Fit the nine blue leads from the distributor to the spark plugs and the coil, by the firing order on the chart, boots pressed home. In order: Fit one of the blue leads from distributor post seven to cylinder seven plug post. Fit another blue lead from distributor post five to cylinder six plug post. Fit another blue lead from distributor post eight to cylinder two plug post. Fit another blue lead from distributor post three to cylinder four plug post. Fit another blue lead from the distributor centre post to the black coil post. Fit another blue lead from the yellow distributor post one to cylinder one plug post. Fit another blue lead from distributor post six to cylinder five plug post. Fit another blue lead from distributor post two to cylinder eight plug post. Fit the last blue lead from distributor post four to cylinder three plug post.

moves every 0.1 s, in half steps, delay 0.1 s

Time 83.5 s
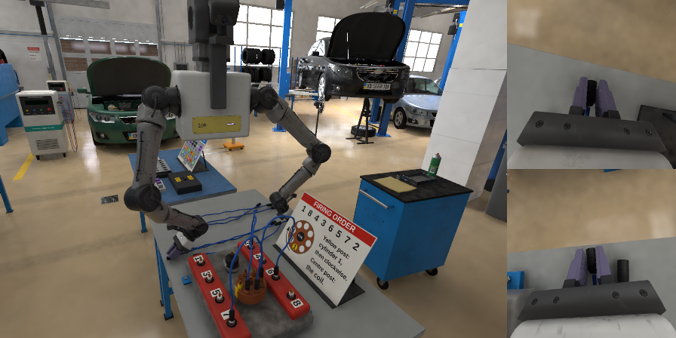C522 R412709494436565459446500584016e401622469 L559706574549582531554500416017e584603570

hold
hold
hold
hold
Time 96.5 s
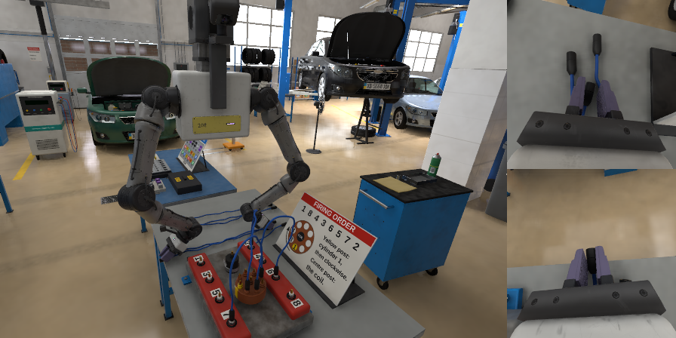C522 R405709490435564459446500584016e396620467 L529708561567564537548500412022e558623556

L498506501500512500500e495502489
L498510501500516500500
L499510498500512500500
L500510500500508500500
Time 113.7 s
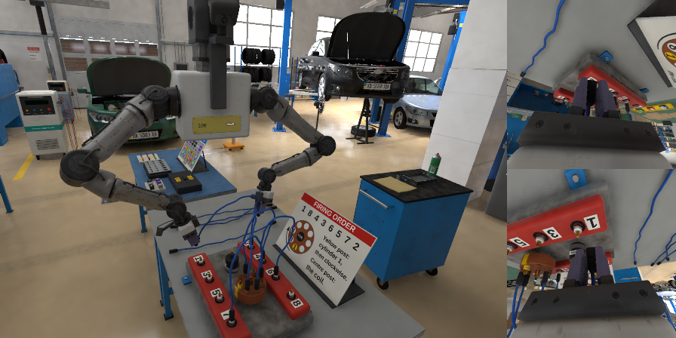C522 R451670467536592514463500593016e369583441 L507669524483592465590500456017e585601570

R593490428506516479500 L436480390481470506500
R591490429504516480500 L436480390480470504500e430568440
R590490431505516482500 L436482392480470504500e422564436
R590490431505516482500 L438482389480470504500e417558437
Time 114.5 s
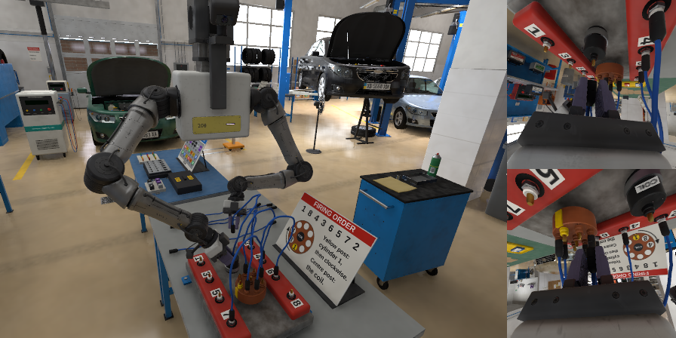C522 R489667439561578510484500599016e396584434 L482663479498578438600500497016e554624546

R558522478 L509542460496496501500
R542522487499502498500 L512542476
R529520493 L510532484500500500500
R514512498 L505518494
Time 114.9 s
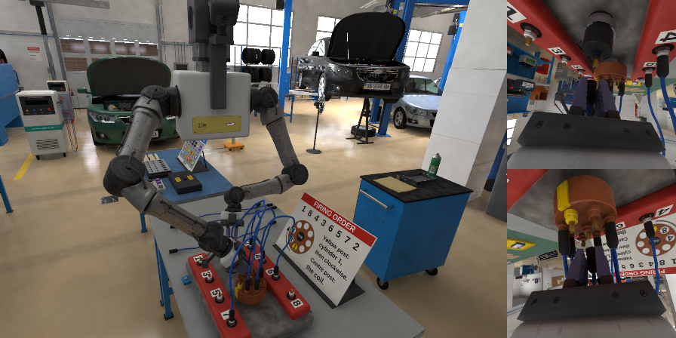C522 R501670434564576509486500599016e407586435 L484671471500577436600500500016e552625544

hold
L502500499
hold
hold
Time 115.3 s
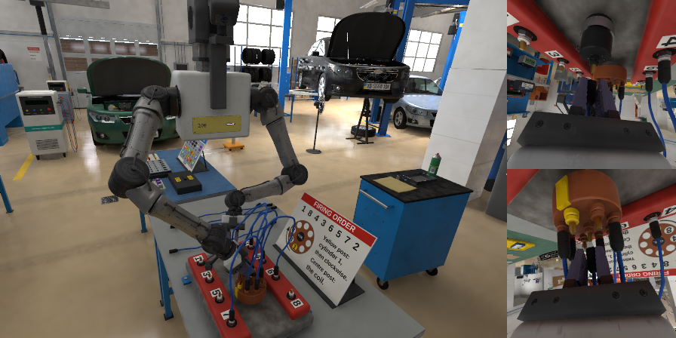C522 R502671434564576508486500599016e408587435 L484673471500577436600500500016e552625544

hold
hold
hold
hold
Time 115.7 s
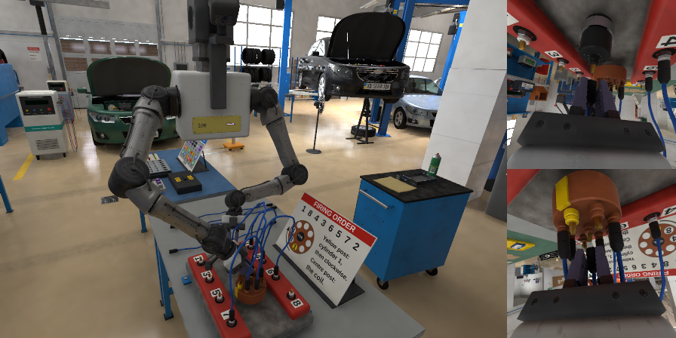C522 R502671434564576509486500599016e408587435 L484673471500577436600500500016e552625544

hold
hold
R498502501 L500504500
R498506499 L500508500
R498508499 L499512502
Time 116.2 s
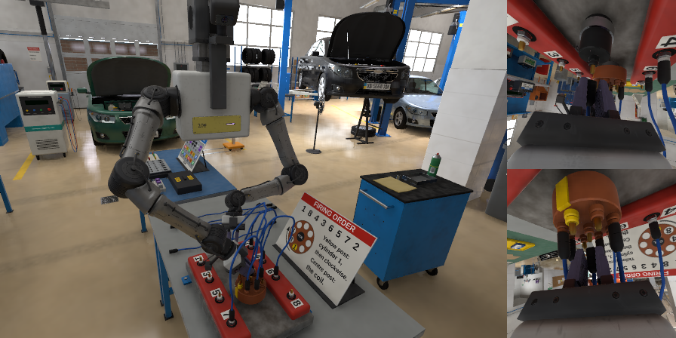C522 R502672434564577509486500599016e407587436 L484673471500577436600500500016e552625544

R500508500 L501512502
R501508502 L500512500
R500508500 L500510500
R499510498 L498510501
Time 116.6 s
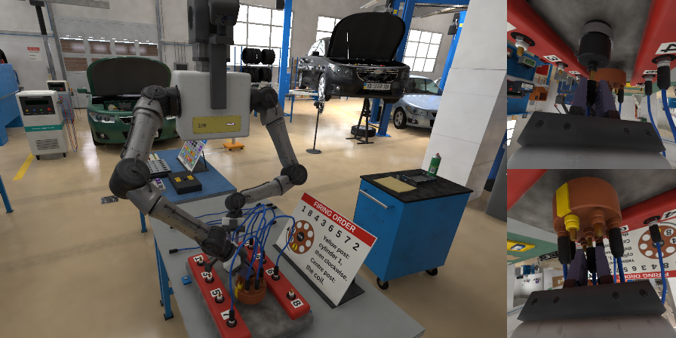C522 R502674434564577509486500599016e408588436 L484676471500577436600500500016e551625545

R500510500 L500510500
R501510502 L500510500
R502510499 L501510502
R500512500501500502500 L501512504
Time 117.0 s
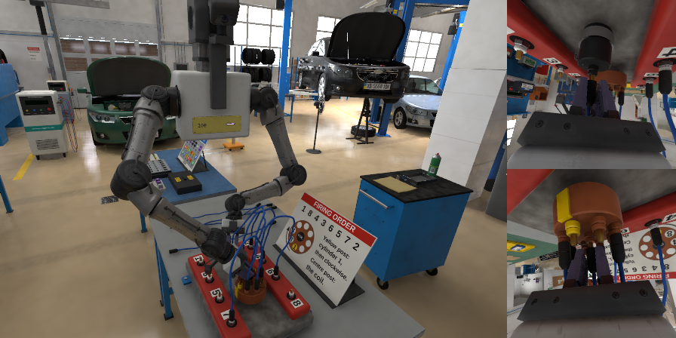C522 R502675434564576509486500599016e408589437 L484677470500576435600500500017e550626545

R500514500 L501514504
R500516500 L501516502
R500516500 L501518504
R500518500 L501520504
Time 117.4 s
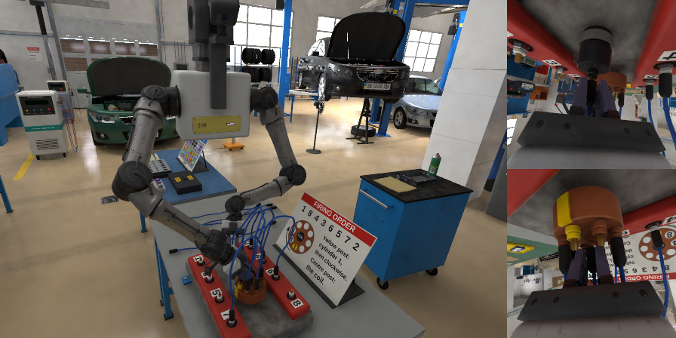C522 R502677434564576509486500599016e408591438 L484679470500576435600500500017e550626546

R500522500 L501520504e498502492
L501516504
hold
L501516504504500499500
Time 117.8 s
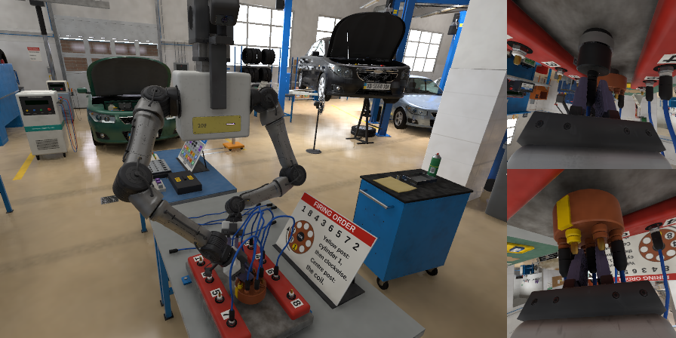C522 R502678434564576509486500599016e408592439 L484680470500576434600500500016e550626545

hold
hold
R500510500 L501510502
R500502500 L501500502
R500498500 L501498502
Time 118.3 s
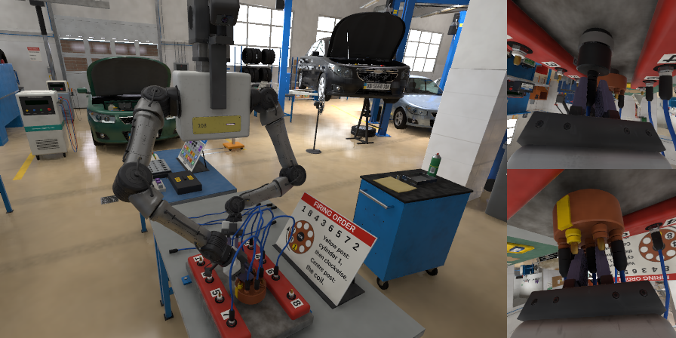C522 R502678434564576509486500599016e409592438 L484680470500576435600500500016e550626545

hold
hold
R500498500500500500510 L501498502500500500510
R500498500500500500506 L501498502500500500506
hold
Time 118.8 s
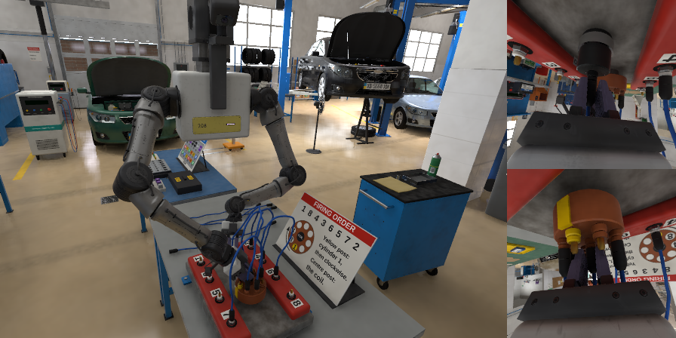C522 R502678434564577509486500599016e409591438 L484680470500577436600500500016e550626545

hold
R498500499 L500498500
R487492500 L497488509
R471480500e473476485 L492474523
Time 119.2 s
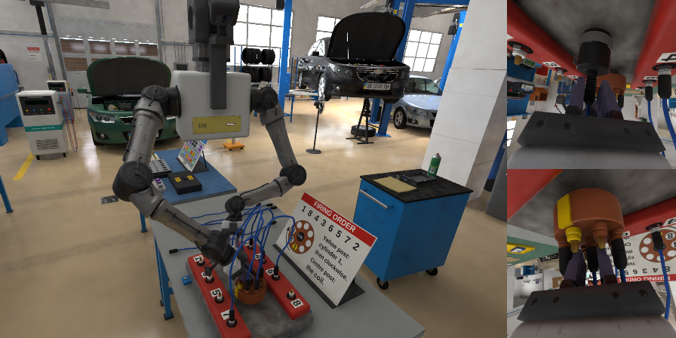C522 R501677434564577509486500599022e408591438 L484678471500577436600500500022e550626545

R452466506e452462479 L487460539
R436458515501498502507e430466483 L481446549502502499506
R420462534500494506500e414474492 L493452569506508500500
R408476555499490511514 L514468588512518498514
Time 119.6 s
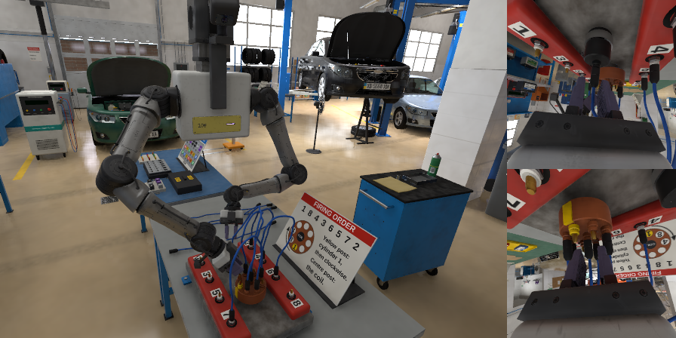C522 R488669437562578509485500599022e394584434 L481668482498578437600500498022e553625550

R406492570498486515500 L541488601516524497500e576462546
R408504576497484520514 L559502606520528498521e590448548
R410510575496482520500 L571510604520532496500e593436552
R412512576496482520507 L571514606520532496513e587430553
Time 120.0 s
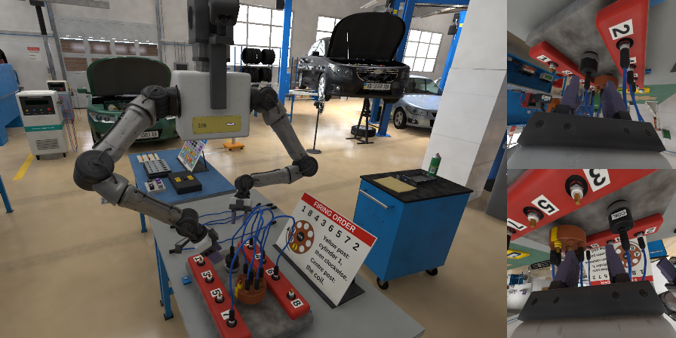C522 R468668452550585513474500597044e378582437 L492667504489585449598500478043e571615561

R410510577494482521500 L571512606521532494500
R410510577494482521507 L573512605521532492507
R408512576492484521500 L571514606521532492500
R410514575492486523500 L571516606522530489500
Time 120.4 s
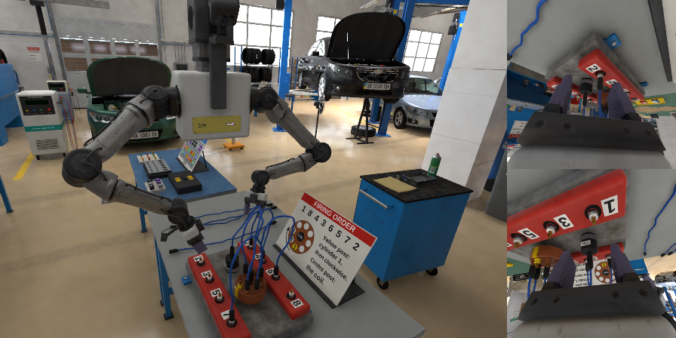C522 R452670466537592514464500593058e370583441 L506670523484592463591499458058e583603569

R419518570490488528500 L563518598527526486500e538444524
R430524560485494534500 L552522585532522480500
R441526553484498536500e517536514 L545526572533518478500
R446528550482502539503e531540512 L537528566534516475500
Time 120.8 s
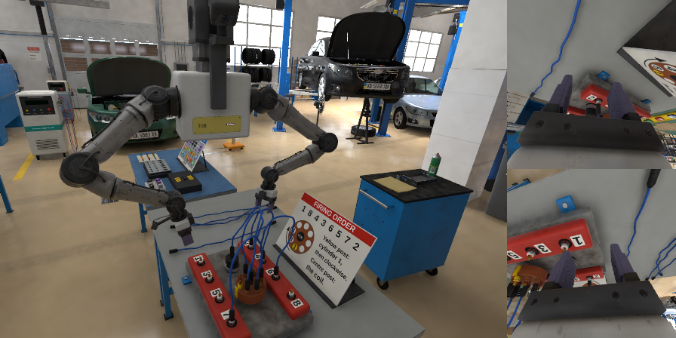C522 R434675481513599506458500591058e365588446 L519674545492599488581500441058e591591575

R451528546482502539500 L533530563536514473500
R453528545482502539500 L532530559534514473500
R454528547483504541500 L530530560533514471500
R454530547483504541500 L532528559533514469500
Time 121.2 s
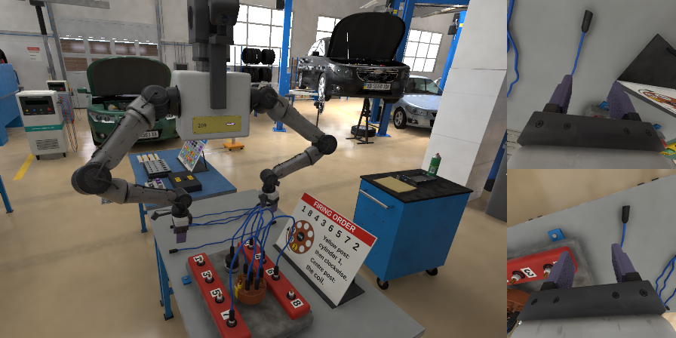C522 R424680491485599493460500592061e372598450 L527681558512599512574500433058e589595573

R452530548483502541500 L530528560531514470500
R454528547482502539500 L528528558531514470500
R457530546484504538500e547554538 L527530555530512468500
R462532541485504540500 L523530549528512469500
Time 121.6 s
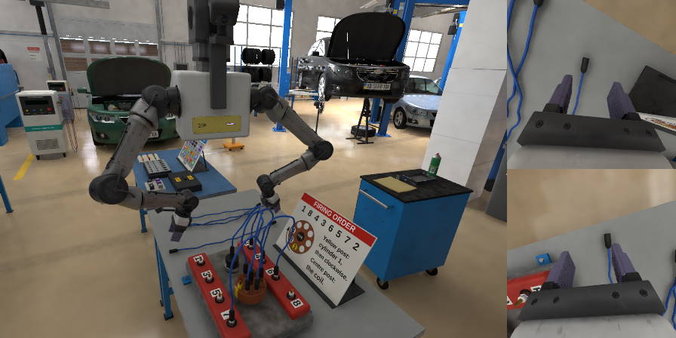C522 R414687501457589482462500592061e381610458 L533687570535588531567500426058e584602570

R473532529484502538500 L517532535526510469500e463544475
R485532521487500533500 L509532522523506472500e458544471
R493530511488500529500 L502532508520502475500
R499528504490500524500 L498528501517500480500
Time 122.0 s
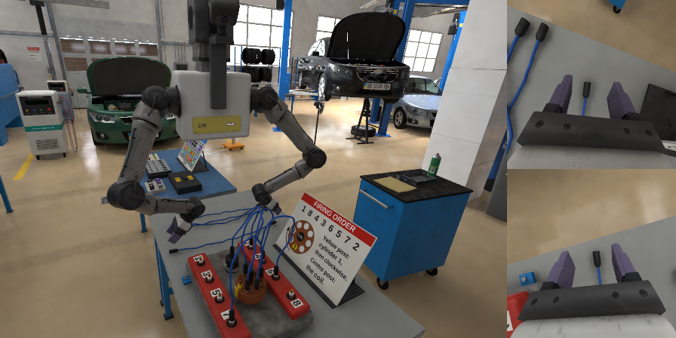C522 R410694506437573474463500593061e391619466 L536693576553573543563500422058e576611565

R502522501493500519500 L498522499512500486500
R502516499494500514500 L499516498509500489500
R502510501 L500510500506500492500
R501504502499500502500
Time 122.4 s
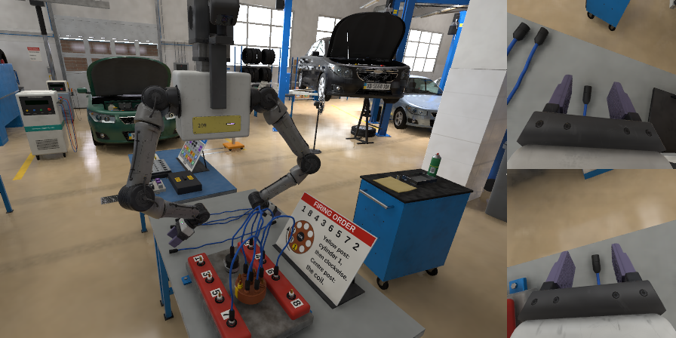C522 R410697506429564471463500593061e395622470 L535697576560564548563500422058e570616563

R500500500
hold
hold
hold
R500512500500500500466 L500512500500500500469
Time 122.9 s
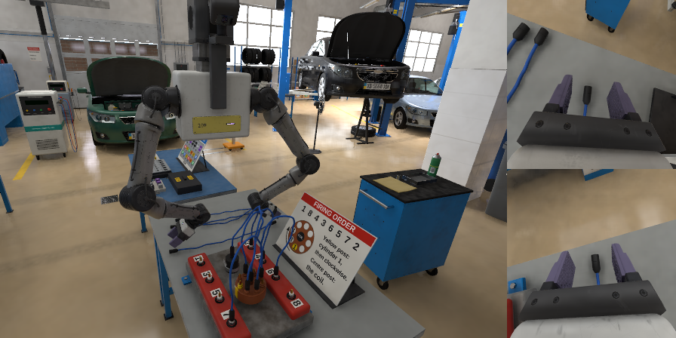C522 R410697506429564471463500593061e396622471 L535697576560564548563500422058e570616563

R500526500 L500526500500498500500
R500538500 L498538501
R502544499 L498544499
R502542499500502500500 L499542498
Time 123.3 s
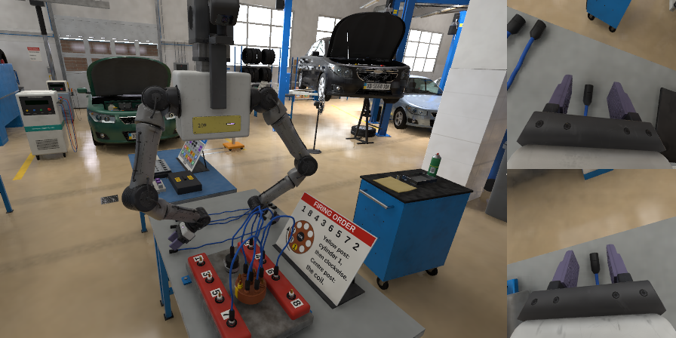C522 R410703506429564471463500593043e397624473 L535703576559564549564500423054e568618563

R501536502 L500536500
R501528502 L500528500
R500520500 L498520501
hold
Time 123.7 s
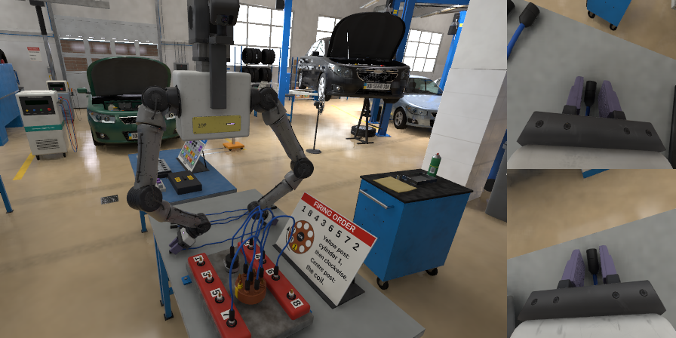C522 R410711506428564472463500593027e400626477 L535711576560564549564500423027e562621562

L500504500
R500504500501500498473 L500504500499500502473
hold
hold
hold
